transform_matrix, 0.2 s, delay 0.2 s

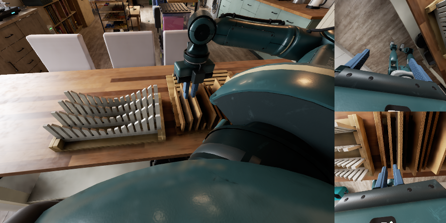R 277 -367 153, 0 0 -100, -51 -86 0, 17. L 318 243 295, 0 -1 -100, 0 -100 1, 110. Base. Head -46 49. Camera 84 -56 466, 46 -47 -75, -72 -70 0
right matrix: 0.860 -0.510 0.003 0.277 -0.510 -0.860 0.003 -0.367 0.001 -0.004 -1.000 0.153; gripper: 0.017
left matrix: 1.000 -0.001 0.000 0.318 -0.001 -1.000 -0.005 0.243 0.000 0.005 -1.000 0.295; gripper: 0.110
base: 0.000 0.000 0.000
head: -0.798 0.851

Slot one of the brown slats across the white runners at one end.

right matrix: 0.776 -0.630 0.000 0.261 -0.630 -0.776 0.001 -0.395 0.000 -0.001 -1.000 0.150
